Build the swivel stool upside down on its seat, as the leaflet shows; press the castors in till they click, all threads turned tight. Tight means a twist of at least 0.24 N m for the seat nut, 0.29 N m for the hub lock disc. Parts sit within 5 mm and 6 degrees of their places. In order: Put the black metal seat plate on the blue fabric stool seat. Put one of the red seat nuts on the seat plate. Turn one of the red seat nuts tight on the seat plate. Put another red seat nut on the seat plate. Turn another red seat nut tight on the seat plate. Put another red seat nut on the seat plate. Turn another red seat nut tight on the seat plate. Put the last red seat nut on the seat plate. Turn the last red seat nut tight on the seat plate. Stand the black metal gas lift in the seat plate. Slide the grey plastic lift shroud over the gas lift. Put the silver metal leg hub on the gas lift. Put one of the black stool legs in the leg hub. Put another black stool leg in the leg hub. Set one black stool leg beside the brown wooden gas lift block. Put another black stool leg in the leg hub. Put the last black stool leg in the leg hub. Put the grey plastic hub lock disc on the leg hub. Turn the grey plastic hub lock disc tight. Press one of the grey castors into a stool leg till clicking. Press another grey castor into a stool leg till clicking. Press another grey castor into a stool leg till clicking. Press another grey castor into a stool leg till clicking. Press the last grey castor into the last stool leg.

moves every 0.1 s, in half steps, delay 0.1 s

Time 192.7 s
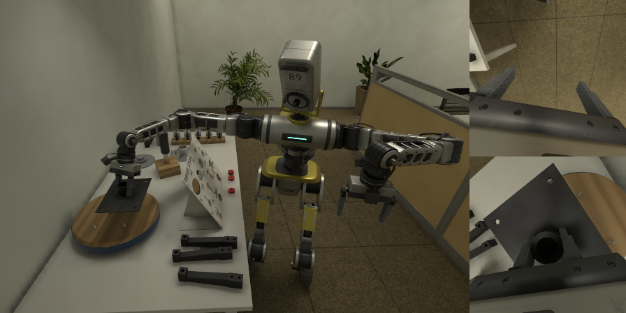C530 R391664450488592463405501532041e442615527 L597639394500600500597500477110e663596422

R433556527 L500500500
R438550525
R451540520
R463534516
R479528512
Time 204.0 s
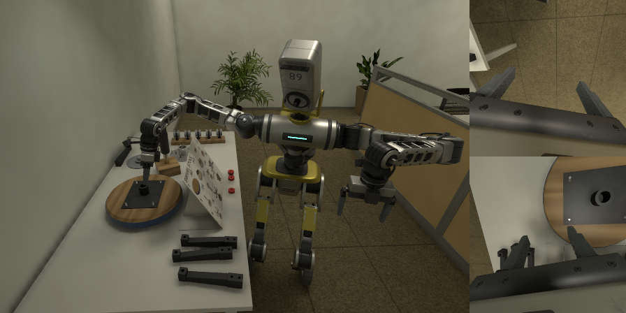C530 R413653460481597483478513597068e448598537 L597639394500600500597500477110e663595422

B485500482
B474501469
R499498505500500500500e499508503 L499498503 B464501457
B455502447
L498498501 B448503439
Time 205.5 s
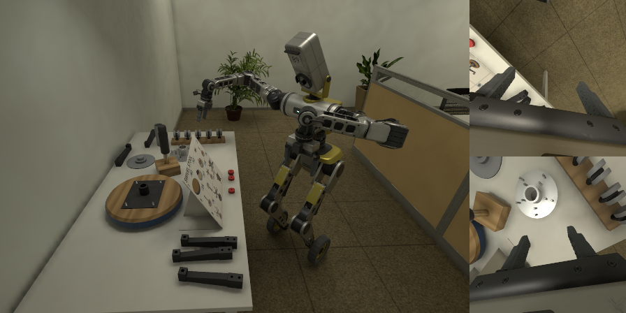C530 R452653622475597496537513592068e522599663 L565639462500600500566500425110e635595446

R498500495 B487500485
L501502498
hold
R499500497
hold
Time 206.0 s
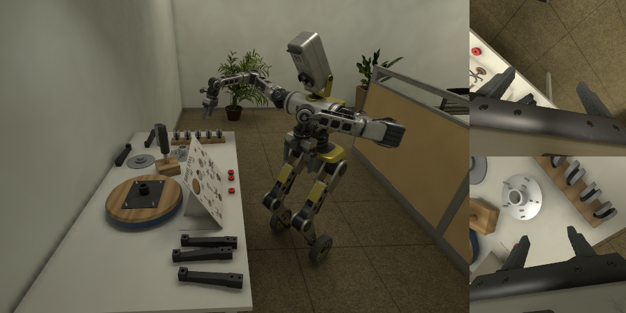C530 R458653630475597498540513591068e532599671 L565639466500600500563500423110e634595449

hold
hold
R498522460500524496484
R499544419500548491500
R500556403499556487500
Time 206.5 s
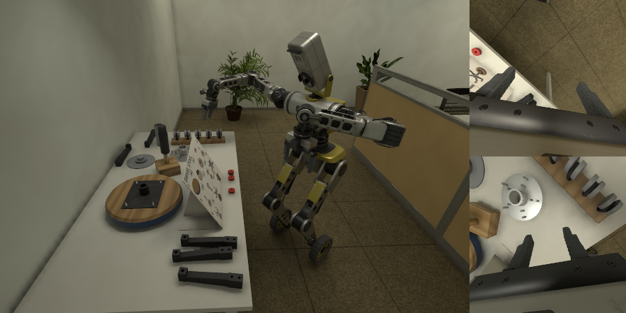C530 R458656625477597501552512585052e529601670 L565639466500600500563500423110e634595449

R500552403497558488500
R500552403496558489500
R500552403496558489500
R499550401493558490500
R499550401493556492500
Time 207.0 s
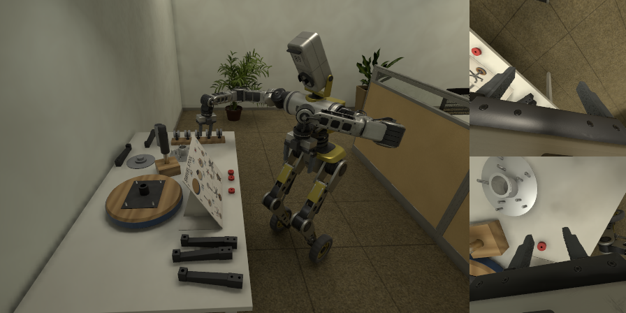C530 R458671598491599506589505545052e509624653 L565639466500600500563500423110e634595449

R499552401493556492500
R500554403490556493500e473542422
R498566420492548494500e486536439
R498570442493538497500
R501548470496522498500
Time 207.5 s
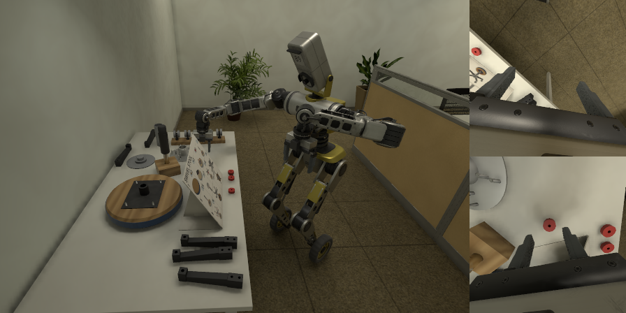C530 R457687574500600502600500497052e501638631 L565639466500600500563500423110e634595449

hold
R500500500
hold
R499502502499496502500
R499518502499486502500
R500534500500476500500
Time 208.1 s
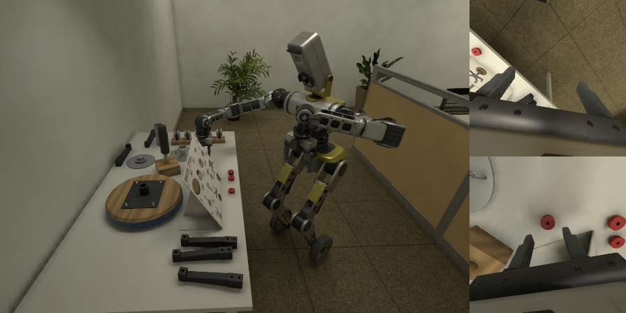C530 R457691571500600500600500492052e501640628 L565639466500600500563500423110e634595449

R501542498498472499500
R500542500498472499500
R500546500500480500500
R500552500500490500500
R500548500
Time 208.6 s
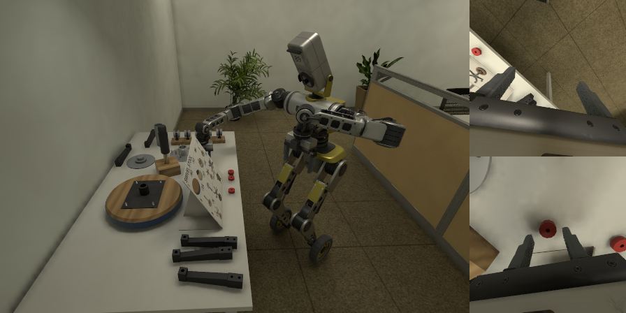C530 R457702571500600500599500514052e502644628 L565639466500600500563500423110e634595449

R500540500
R500524500
R500508500
hold
hold
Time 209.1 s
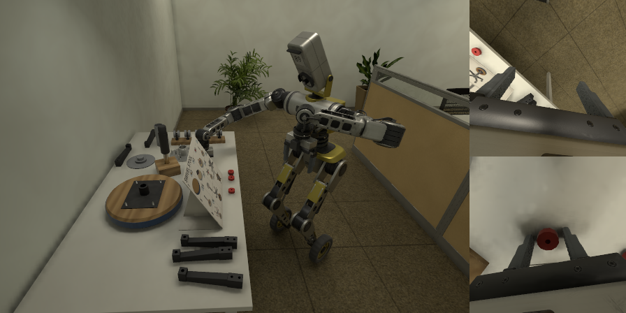C530 R457711571500600499599500516052e503647626 L565639466500600500563500423110e634595449

hold
R500500500500500500495
hold
R500500500500500500495
hold
R500500500500500500495
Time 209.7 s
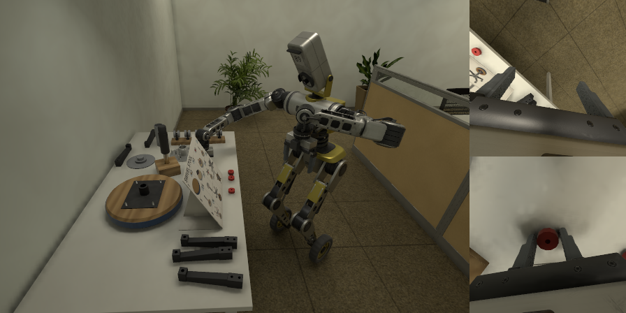C530 R457711571500600499599500516042e503647626 L565639466500600500563500423110e634595449

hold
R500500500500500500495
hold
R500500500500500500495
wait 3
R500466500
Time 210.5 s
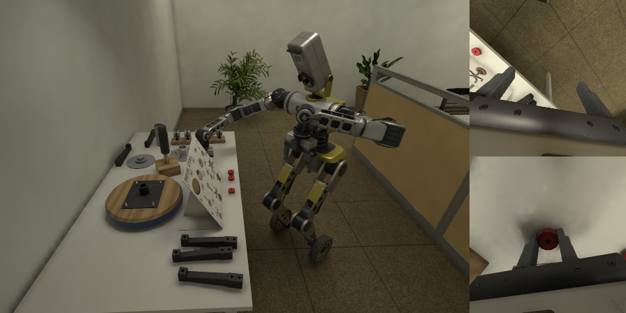C530 R457711571500600499599500516033e503647626 L565639466500600500563500423110e634595449

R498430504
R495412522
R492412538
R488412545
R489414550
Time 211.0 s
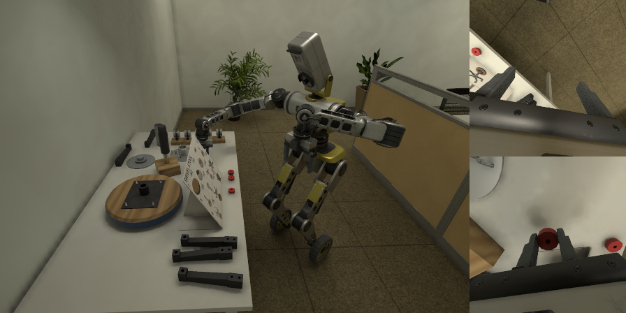C530 R456694575500600499599500516033e502640632 L565639466500600500563500423110e634595449

R488414552
R489414550
R489416550
R489416550
R488414552
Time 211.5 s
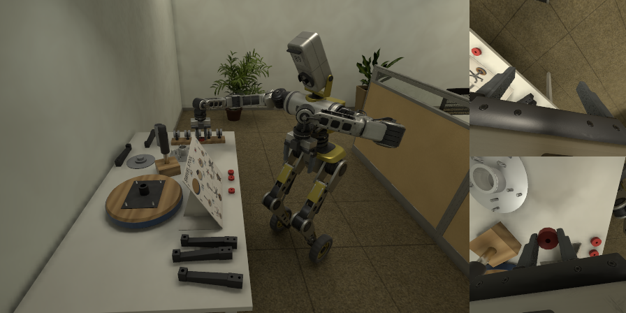C530 R453670589500600499599500516033e502630640 L565639466500600500563500423110e634595449

R488414552
R489416550e501462512
R489418550e500452511
R491426544e500456509
R492436538e503454508 Le500500500
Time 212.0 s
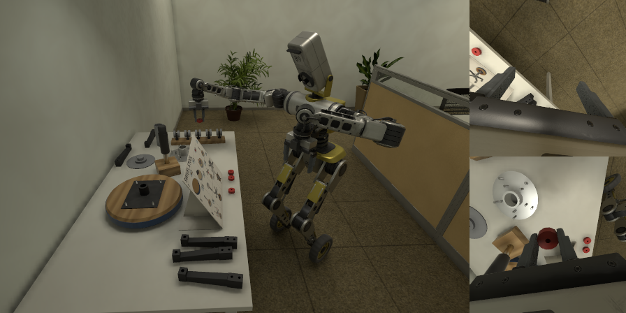C530 R450646603500600499599500516033e503619644 L565639466500600500563500423110e634595449

R492446532e505452509 Le500500500
R495468520e506468507
hold
hold
hold
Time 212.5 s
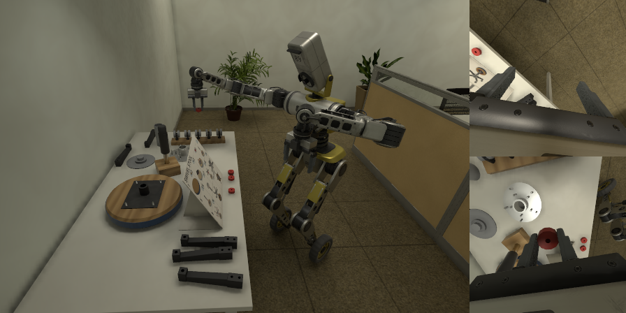C530 R448635610500600499599500516033e504610645 L565639466500600500563500423110e634595449

hold
hold
R499500497
hold
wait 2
B503500504
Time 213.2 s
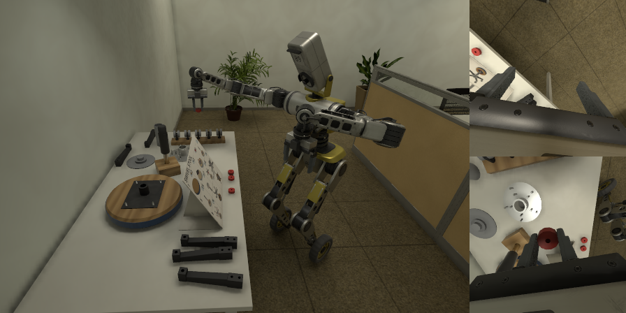C530 R448635610500600500599500516033e504610645 L565639466500600500563500423110e634595449

B511500513
B522501526
R498500495 L499502497 B532501538
R499500493 B541502549
L501500498 B549502559
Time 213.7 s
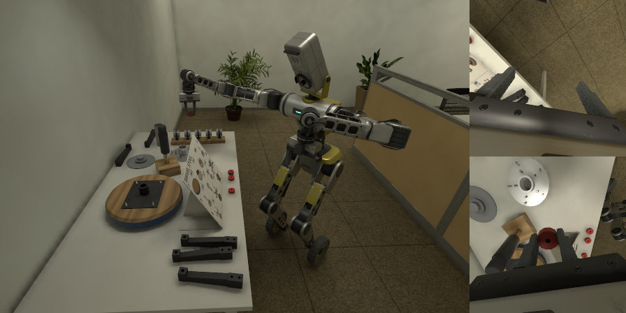C530 R438635587500600499597500525033e492610631 L567639455500600500570500429110e637595445

B555503567
L501502498 B559504571
R500500497 B561504574
B561504575
B559504573
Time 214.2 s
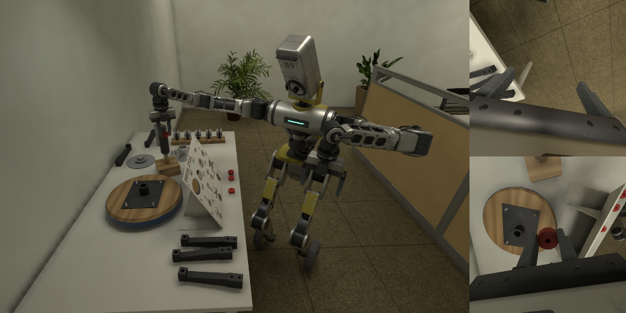C530 R418635517500600500587500550033e460610576 L578639424500600500586500450110e647595433

B556504569
B552504563
B545503555
R499498503 B536502544
B527501533
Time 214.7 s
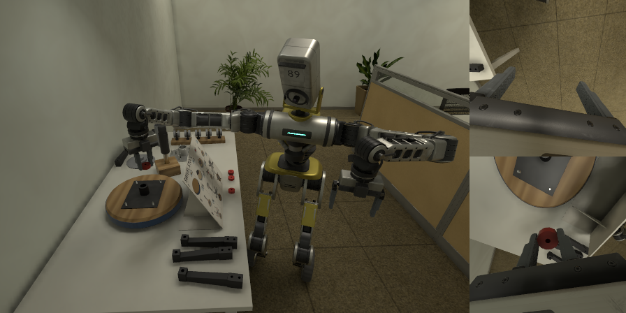C530 R417635451500600500572500569033e443610516 L595639399500600500596500472110e661595425

R499498505498500501500 L498498501 B517500521
hold
R498500505
L499498503
hold
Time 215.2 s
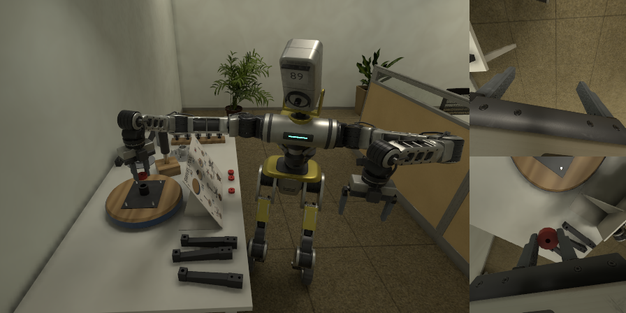C530 R419635438500600499569501572033e441610500 L599639395500600500597500477110e664595423

hold
hold
hold
R488516511500474500500
R476534522500448500500
R469540526500440500500
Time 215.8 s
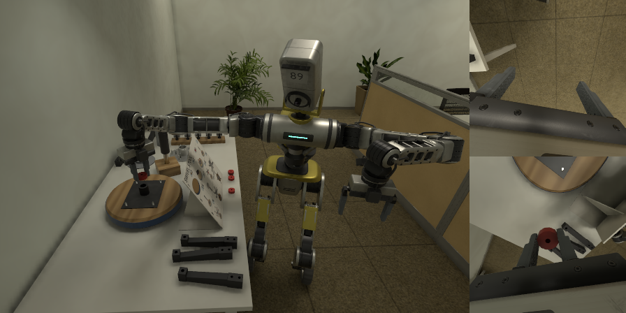C530 R418636439500600500563500578033e441611501 L599639395500600500597500477110e664595423

R469540526500440500500
R470540528500440500500
R471540527500440500500
R470538525498440501500
R470538525498438501500
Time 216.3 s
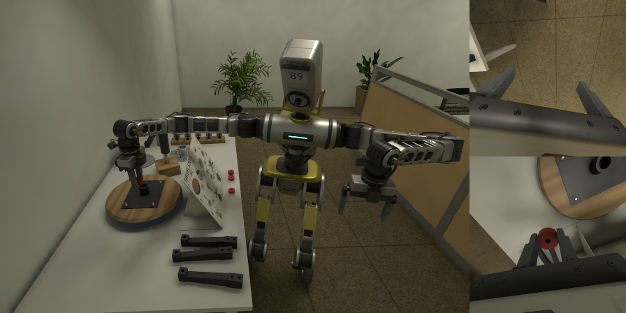C530 R410648446501600500511500599033e441613508 L599639395500600500597500477110e664595423

R469538526500438500500
R470538528500440500500
R471540527500440500500
R470540525500438500500
R470538525500438500500
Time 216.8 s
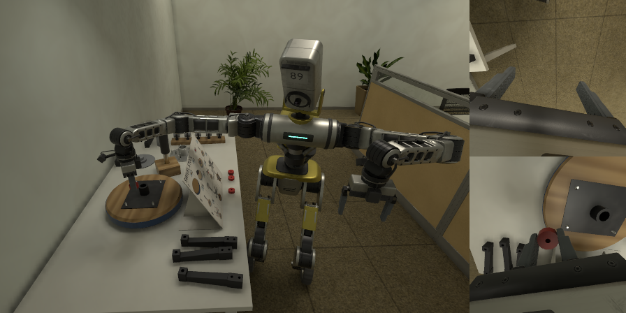C530 R401659454501600500455501589033e441614513 L599639395500600500597500477110e664595423

R470538525500440500500
R471538527500440500500
R470540525500438500500
R469540526501438502500
R470538525498440501500
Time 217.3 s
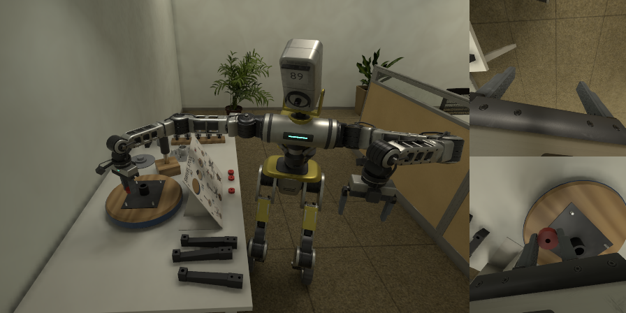C530 R393669461501600500413501549033e441616514 L599639395500600500597500477110e664595423

R470538525498440501500
R469538526500438500500
R470540525500438500500
R471540527501440502500
R471538527501440502500
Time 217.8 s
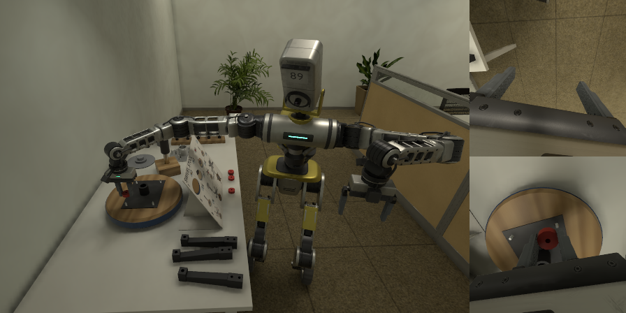C530 R384680468501600501400501494033e441618511 L599639395500600500597500477110e664595423

R472534524500442500500
R483522514500464500500
hold
hold
hold
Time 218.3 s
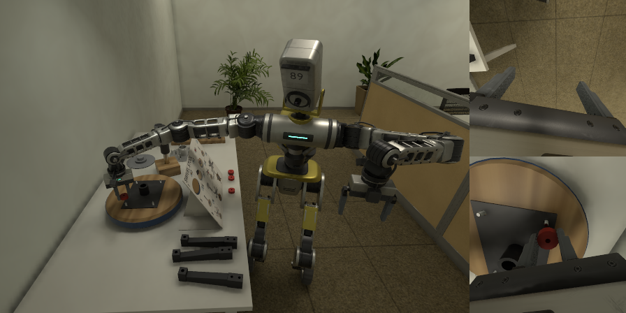C530 R379688473500600501410500457033e441621507 L599639395500600500597500477110e664595423

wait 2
R499500503
hold
R499500503500498500500
hold
R500500500500500500500
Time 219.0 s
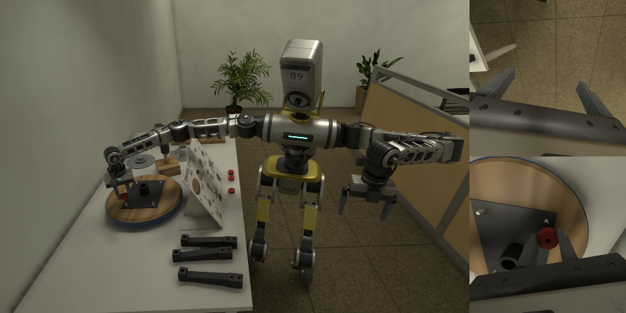C530 R379688473500600501410500456033e441621508 L599639395500600500597500477110e664595423

hold
R503500494
R509500479
R510504476
R507512487
R501516497
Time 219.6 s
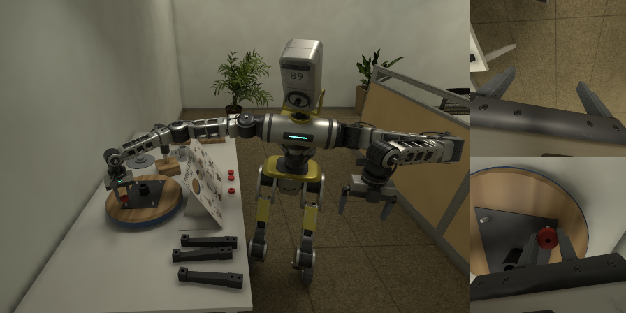C530 R380688469500600501410500456033e441621507 L599639395500600500597500477110e664595423

R499512498
R499510498
R500512500
R501512502
hold
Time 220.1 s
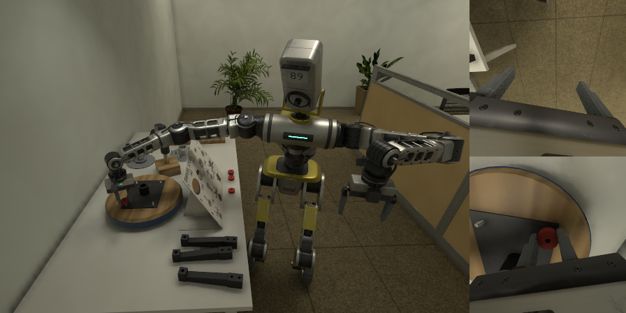C530 R380692469500600501410500456033e441623505 L599639395500600500597500477110e664595423

R500500500
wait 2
R500506500
R500510500500506500500
R500508500500542500500
R500504500500580500500e500494496
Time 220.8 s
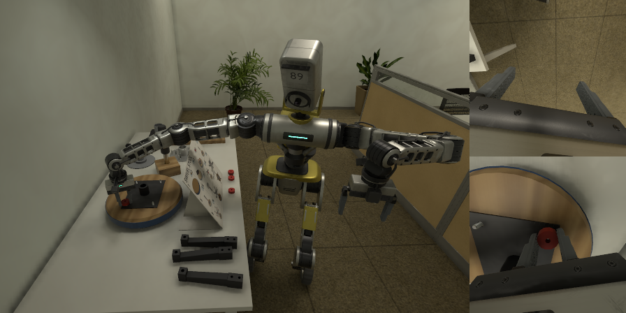C530 R381693469500600501409500458033e441623505 L599639395500600500597500477110e664595423

R500504500500596500500
R500504500500600500500
R501504502500600500500
R501504502498600501500
R503504501500600500500
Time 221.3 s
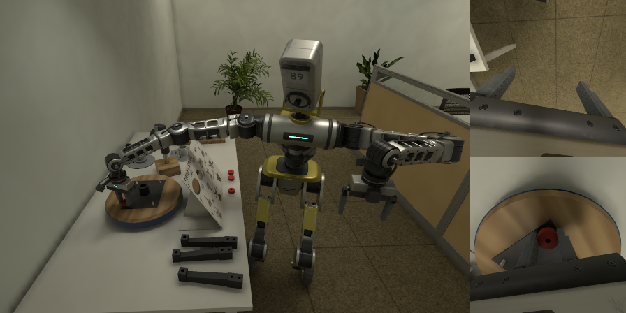C530 R380693469500600501409500541033e441623504 L599639395500600500597500477110e664595423

R503504501500602500500
R503504501500602500500
R503504501500600500500
R502504499500600500500
R502504499500600500500
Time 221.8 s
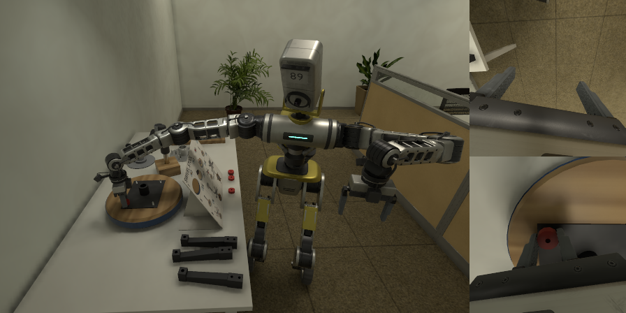C530 R380693469500600500480500598033e441622505 L599639395500600500597500477110e664595423

R504504498500600500500
R504504498500600500500
R504504498500600500500
R503504496500600500500
R503504496500600500500
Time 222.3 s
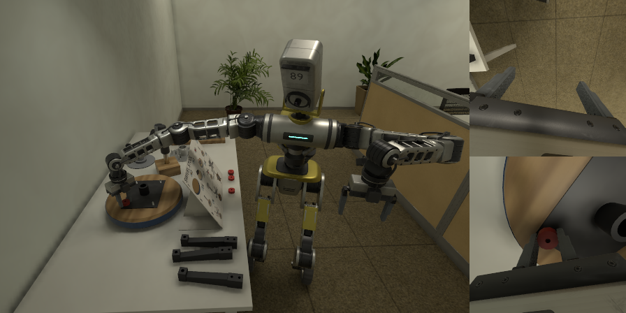C530 R380693470500600500568500573033e441622505 L599639395500600500597500477110e664595423

R503504496500600500500
R501504497500600500500
R501504497500600500500
R501504497501600502500
R500504496501592502500
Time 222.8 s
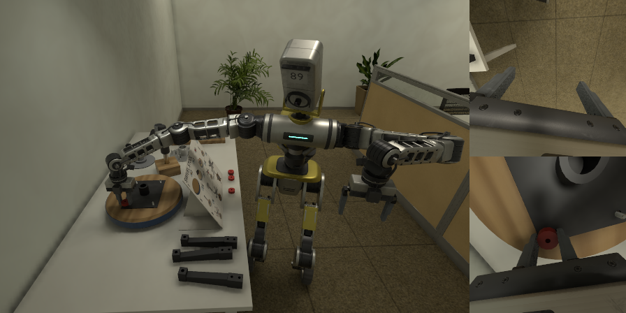C530 R380694470500600500599500488033e441623505 L599639395500600500597500477110e664595423

R500504496500558500500
hold
R498504496501504502500
hold
hold
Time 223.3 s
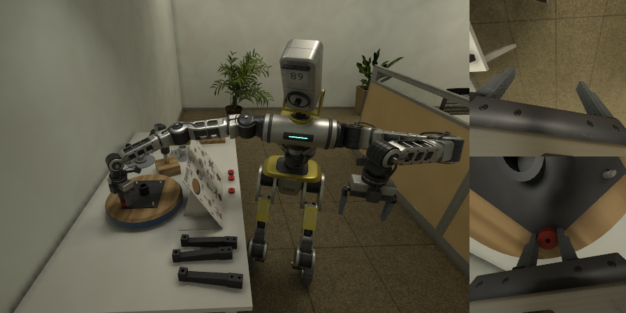C530 R381694470500600501584500446033e441623505 L599639395500600500597500477110e664595423

R498504496498500501512
hold
R499502498501498502500
hold
R500500500500492500500
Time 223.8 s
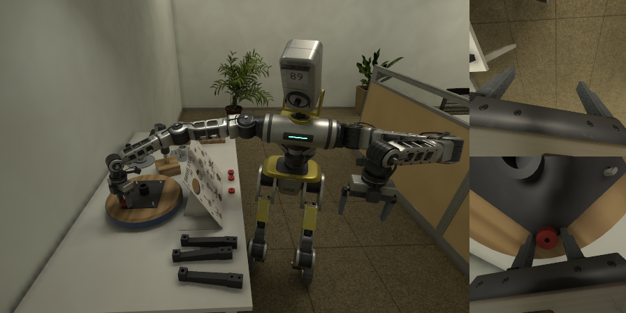C530 R380694469499600500584501446045e441623505 L599639395500600500597500477110e664595423

R500500500500458500500
R500500500500418500500
R500500500500400500500
R500500500502398499500
R500500500502396499500e499496494
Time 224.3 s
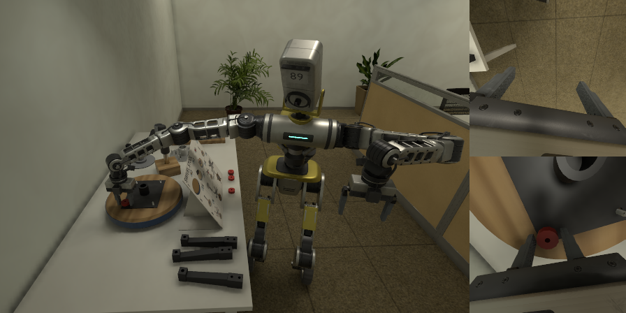C530 R380694469499600500600501504045e441623506 L599639395500600500597500477110e664595423

R500500500500396500500
R500500500500396500500
R500500500500396500500
R500500500500396500500
R500500500500398500500
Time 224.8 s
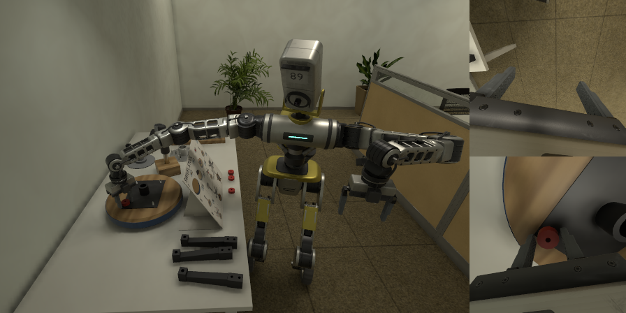C530 R380694469499600500551500586045e441622505 L599639395500600500597500477110e664595423

R500500500500398500500
R500500500502396499500
R500500500502396499500
R500500500499396498500
R500500500499396498500
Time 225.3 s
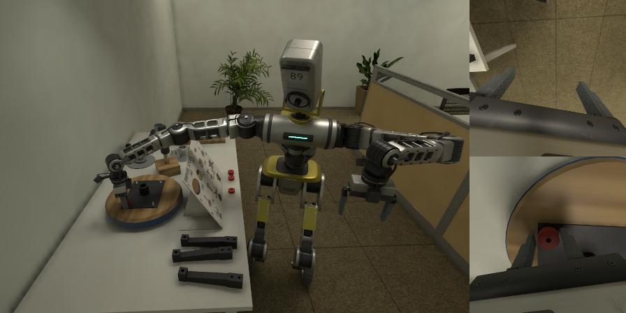C530 R380694469500600500457500590045e441623505 L599639395500600500597500477110e664595423

R500500500500396500500
R500500500500398500500
R500500500500398500500
R500500500500396500500
R500500500500396500500
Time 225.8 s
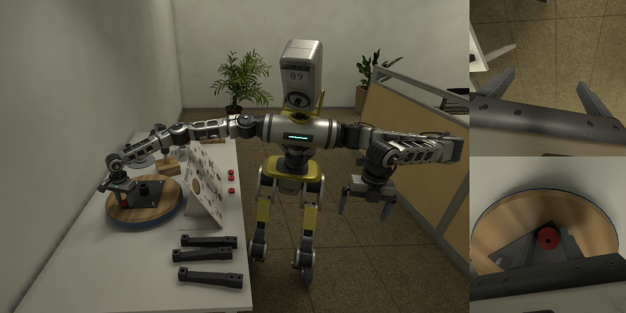C530 R381694469500600500401500515045e441623505 L599639395500600500597500477110e664595423

R501500502500396500500
R501500502502396499500
R498498501502398499500
R499500498500398500500
R500500500500396500500e498490501
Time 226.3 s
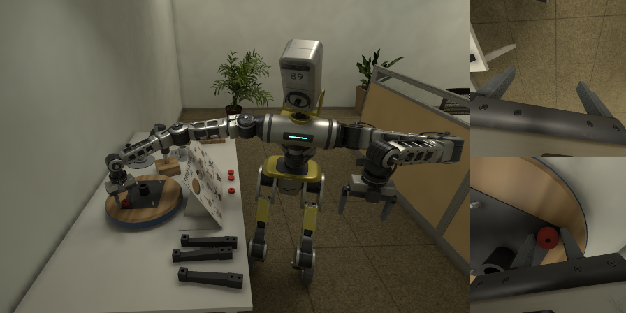C530 R380694469500600501432501426045e441623505 L599639395500600500597500477110e664595423

R500500500500396500500
R499498498499396498500
R500500500501404497500
R500500500500440500500
hold
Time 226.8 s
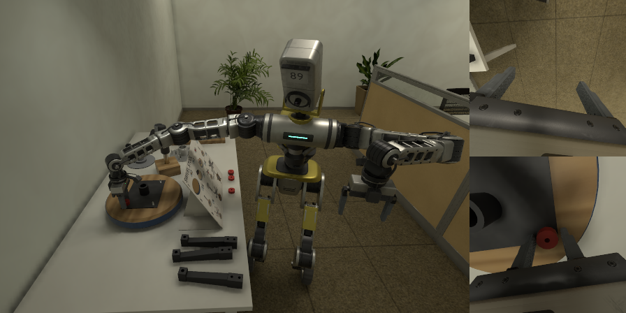C530 R380694469500600501518501402045e441623504 L599639395500600500597500477110e664595423

R500500500500498500500
hold
hold
R500500500500500500495
hold
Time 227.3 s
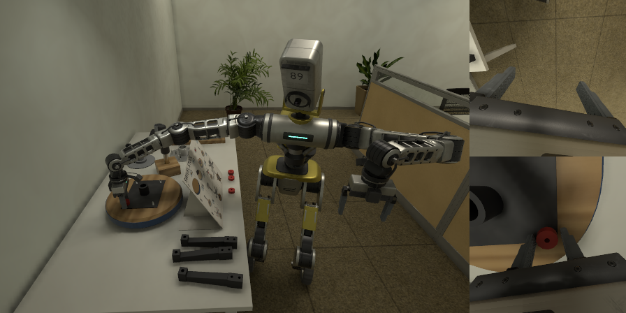C530 R380694469500600501521501402045e441623505 L599639395500600500597500477110e664595423

R500500500500500500495
R500500500500500500495
R500500500500500500495
R500500500500500500495
hold
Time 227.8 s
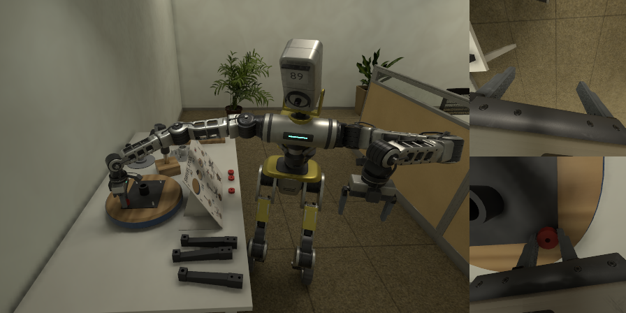C530 R380694470500600501521501402033e441623505 L599639395500600500597500477110e664595423

hold
R500500500500508500495
R500500500500542500500
R500500500500580500500
R502500499500600500500
R502500499500602500500
